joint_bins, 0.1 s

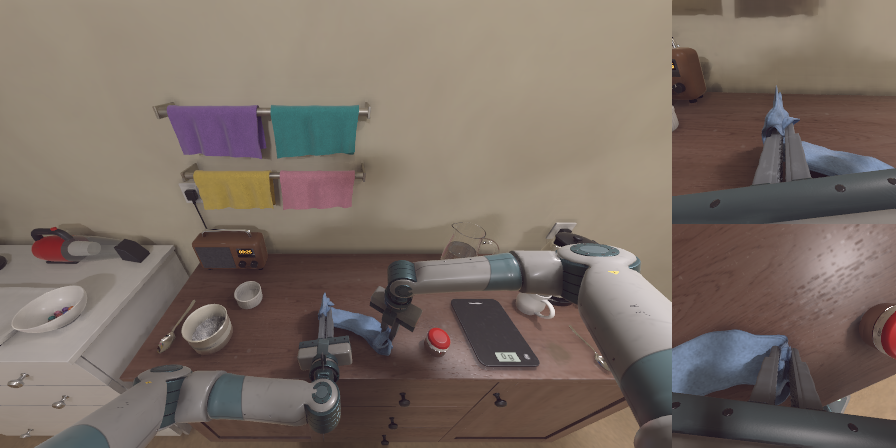R joints 78 37 -106 113 71 -73 118, 511 -160 124, 1 1 -100, -61 -79 -1, 15. L joints 37 21 -92 118 139 97 -83, 555 28 178, 97 1 -24, 5 -99 16, 5. Torso joints 752. Base. Head 0 35. Camera 143 -1 802, 82 0 -58, 0 -100 0

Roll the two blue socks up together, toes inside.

128 128 128 128 128 128 128 27 129 127 126 127 128 129 119 9 128 128 128 128 128 128
